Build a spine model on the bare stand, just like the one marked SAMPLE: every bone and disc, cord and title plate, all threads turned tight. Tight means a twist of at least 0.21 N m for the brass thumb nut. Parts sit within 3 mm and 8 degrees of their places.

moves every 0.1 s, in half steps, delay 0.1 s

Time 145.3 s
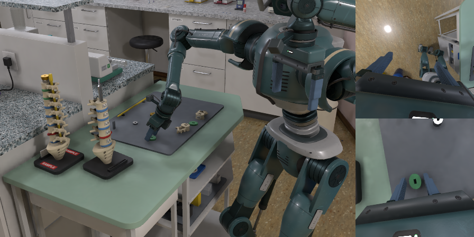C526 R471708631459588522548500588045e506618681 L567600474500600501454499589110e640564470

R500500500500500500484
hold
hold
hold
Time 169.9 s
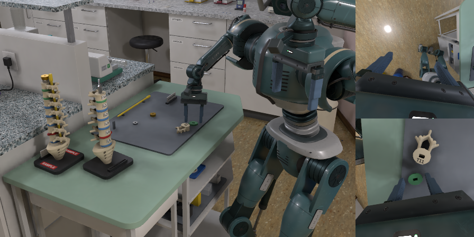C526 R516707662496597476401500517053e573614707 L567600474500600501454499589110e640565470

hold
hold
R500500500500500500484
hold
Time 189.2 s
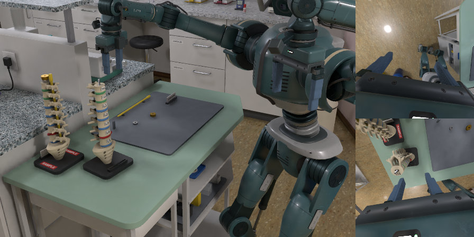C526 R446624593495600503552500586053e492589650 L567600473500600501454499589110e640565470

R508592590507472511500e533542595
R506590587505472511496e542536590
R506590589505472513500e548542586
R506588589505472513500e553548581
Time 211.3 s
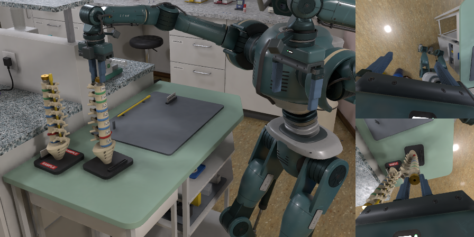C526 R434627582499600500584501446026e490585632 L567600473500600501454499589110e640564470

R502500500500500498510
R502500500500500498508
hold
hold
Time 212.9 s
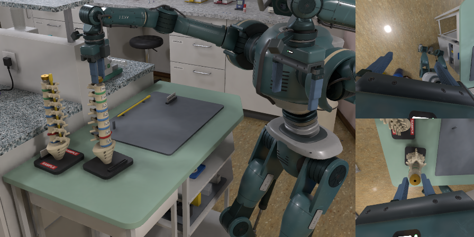C526 R434627583500600500523500597034e489587632 L567600474500600501454499589110e640564470

R500500500500388500500
R500500500500386500500
R500500500500388500500
R500500500502388500500e504496500
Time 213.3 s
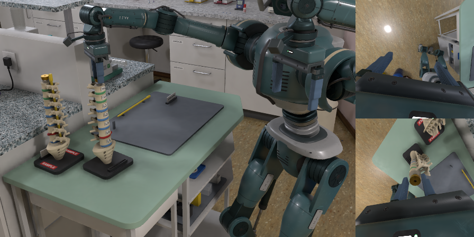C526 R434628582500600500444500583034e489589632 L567600473500600501454499589110e640564470

R500500500502386502500
R500498500500386500500
R500500500500386500500
R500500500500388500500
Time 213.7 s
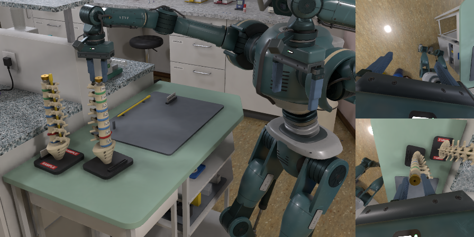C526 R434627583500600500401500513034e489588632 L567600473500600501454499589110e640564470

R500500500500388500500
R500500500500386500500
R500502500500386500500
R500500500500388502500
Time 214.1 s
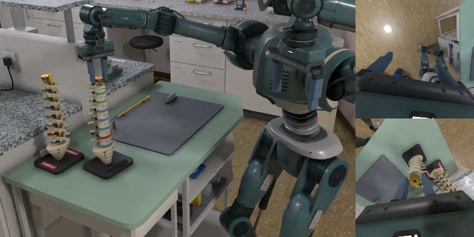C526 R434627582500600500424500435034e489589632 L567600473500600501454499589110e640564470

R500500500502386502500
R500500500502388500500
R500500500502394500500
R500500500500432500500
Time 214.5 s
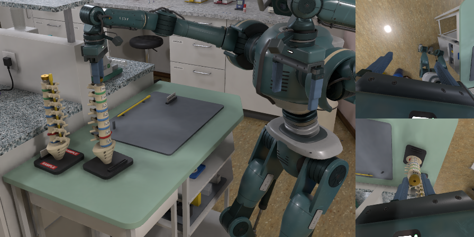C526 R434628582500600500496500400034e488590632 L567600474500600501454499589110e640564470

hold
R500500500500496500500
R500500500500500500489
hold
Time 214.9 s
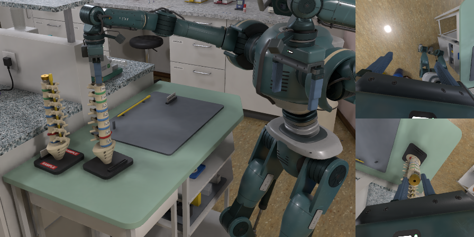C526 R434628583500600500516500401033e488591632 L567600474500600501454499589110e640564470

hold
hold
R500500498500508500500
R500500498500546500500
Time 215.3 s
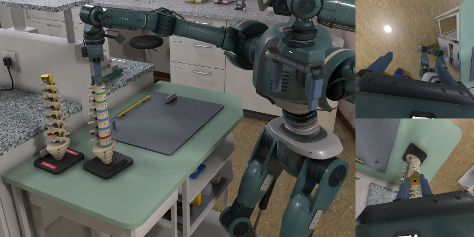C526 R434628583500600500516500401026e488591632 L567600474500600501454499589110e640564470

R500500500500588500500
R500500500500610500500e502492500
R500500500498612500500
R500500498498612500500
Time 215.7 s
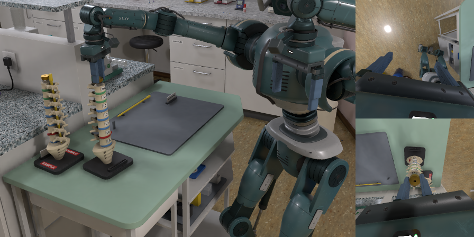C526 R434628583500600500454500411026e488590632 L567600473500600501454499589110e640564470

R500500500498614500500
R500500500500614500500
R500500500500614500500
R500500500498614500500
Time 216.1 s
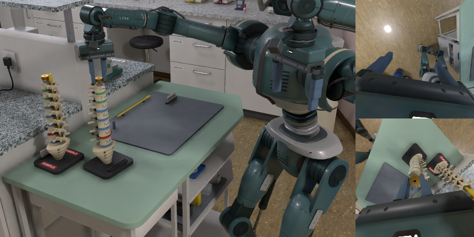C526 R434628583500600500403500475026e489589632 L567600473500600501454499589110e640564470

R500500500498612500500
R500500500498614500500
R500500500500612498500e504492498
R500500500500614498500
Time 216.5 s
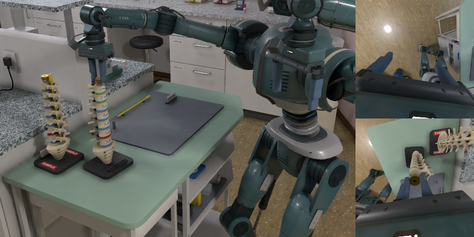C526 R434628583500600500416500555026e489589633 L567600473500600501454499589110e640564470

R502500500500614500500
R502500500500614500500
R502500500498614500500
R502500498498614500500
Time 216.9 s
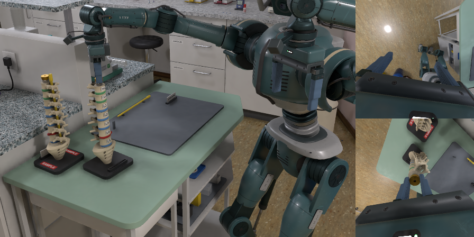C526 R434628583500600500485500599026e489588632 L567600474500600501454499589110e640564470

R502500498498614498500
R502500498498614498500
R502500498500614500500
R502500498500612500500e504488498
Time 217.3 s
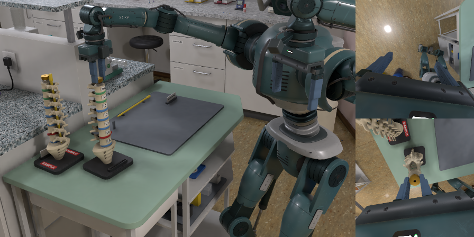C526 R434628583500600500564500577026e489587633 L567600474500600501454499589110e640564470

R500500498498614500500
R500500498498614500500
R500500498498614500500
R500500498498612498500
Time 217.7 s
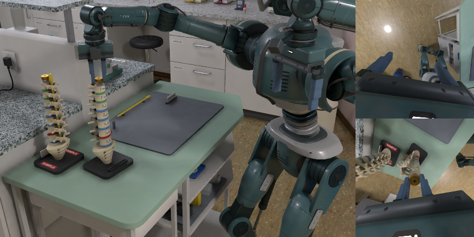C526 R434628583500600500600500504026e490586632 L567600474500600501454499589110e640565470

R500500498498606498500
R500500498500566500500
R500500498500524500500
hold
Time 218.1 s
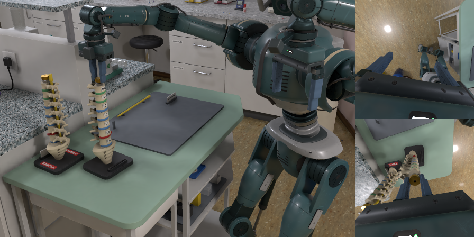C526 R434628583500600500585500447026e490585632 L567600474500600501454499589110e640565470

hold
R500500498500498500508
hold
hold
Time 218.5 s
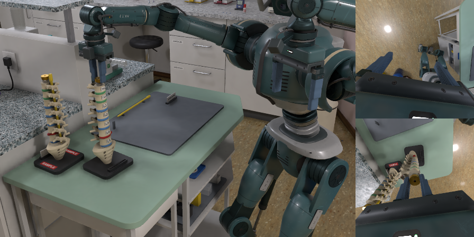C526 R434628583500600500584500446030e490585632 L567600474500600501454499589110e640565470

R500500500500500500500
R500500502500492500500
R500500502500454500500
R500500500500412500500
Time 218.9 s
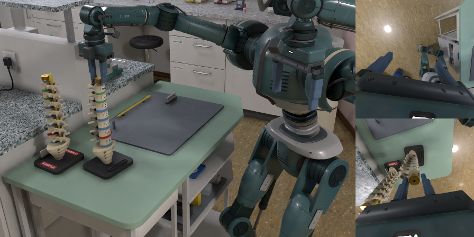C526 R434628583500600500588500452034e490585632 L567600474500600501454499589110e640565470

R500500500500392500500
R500500500500386500500
R500502500500386500500
R500500500500386502500
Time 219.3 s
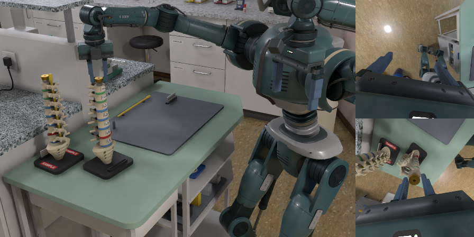C526 R435628582500600500596500529034e490586632 L567600474500600501454499589110e640565470

R500500502500388502500
R500500502502388500500
R500500500502388500500
R500500498500386500500
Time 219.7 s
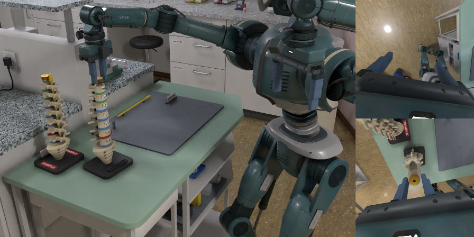C526 R434628583500600500543499590034e489588632 L567600474500600501454499589110e640565470

R500500500500386502500
R498500500500386502500e500498502
R498500500500388500500
R500500500500388500500
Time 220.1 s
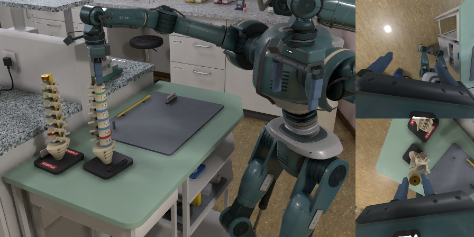C526 R434628583500600500462500593034e489588633 L567600474500600501454499589110e640564470

R500500500500386500500
R500500500500386500500
R500500500502386502500
R500500500502386502500
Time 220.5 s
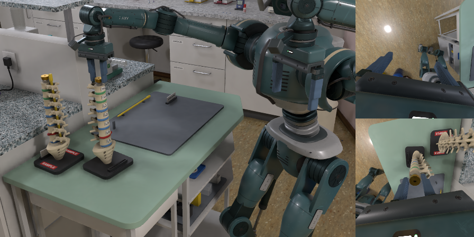C526 R434628582500600500406500533034e489589632 L567600474500600501454499589110e640564470

R500500500500388500500
R500500500500388500500
R500500500500388500500
R500500500502386500500
